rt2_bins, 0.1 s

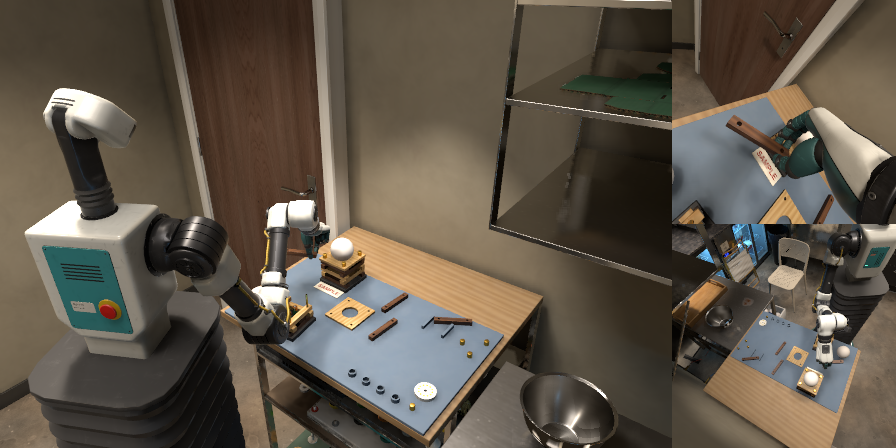R 503 -277 161, 2 2 -100, 100 -4 2, 12, tips 15 33 124, 24 60 125, 6 60 126, -10 42 56, -22 41 51. Base. Camera -763 -637 983, 85 19 -48, 19 -98 -5

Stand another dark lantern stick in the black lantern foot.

0 127 136 128 128 127 127 255 128 128 128 128 128 128 128 128 128 128 128 128 128 128 128 128 128 128
